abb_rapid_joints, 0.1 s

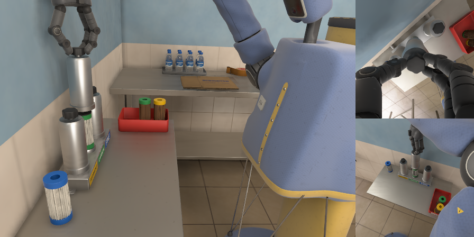R joints 148 8 -134 84 -68 60 -69, 779 -36 389, 0 0 -100, -73 -69 0, 29, tips 0 -25 176, 15 26 177, -15 26 178. Torso joints 463. Base. Camera 583 807 511, -13 -91 -39, -99 12 5
MoveAbsJ [148.3,7.9,-134.0,83.9,-67.6,59.8,-68.9], vmax, fine, tool0;
g_MoveTo 29.1;
Set_thumb [0.0,-25.4,175.6];
Set_index [15.2,26.0,177.4];
Set_middle [-15.2,26.3,177.5];
Set_torso [463.1];
Set_base [0.0,0.0,0.0];

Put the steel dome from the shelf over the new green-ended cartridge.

MoveAbsJ [147.0,9.0,-132.8,85.5,-66.9,57.5,-67.0], vmax, fine, tool0;
g_MoveTo 14.5;
Set_thumb [0.0,1.1,164.7];
Set_index [15.2,4.9,170.2];
Set_middle [-15.2,4.2,169.6];
